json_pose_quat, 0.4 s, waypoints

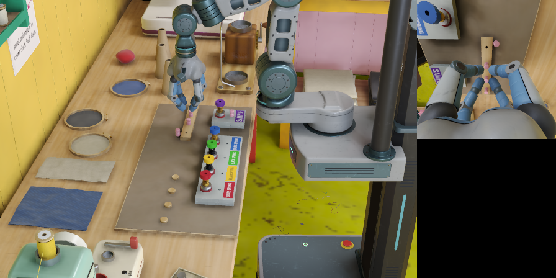R 481 21 93, -1 0 -100, 65 -76 0, 22, tips 0 -20 157, 20 0 157, 0 20 157, -20 0 157. Base. Camera 366 1797 1096, 3 -84 -54, -100 -2 -1
{"arm": {"position": [0.481, 0.021, 0.093], "rotation": [0.002, -0.939, -0.345, 0.002], "gripper": 0.022, "thumb": [0.000, -0.020, 0.157], "index": [0.020, 0.000, 0.157], "middle": [0.000, 0.020, 0.157], "ring": [-0.020, 0.000, 0.157]}, "base": [0.000, 0.000, 0.000]}

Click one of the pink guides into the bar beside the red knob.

{"arm": {"position": [0.480, 0.021, 0.043], "rotation": [0.002, -0.939, -0.344, 0.001], "gripper": 0.016, "thumb": [0.000, -0.016, 0.157], "index": [0.016, 0.000, 0.157], "middle": [0.000, 0.015, 0.157], "ring": [-0.015, 0.000, 0.158]}}
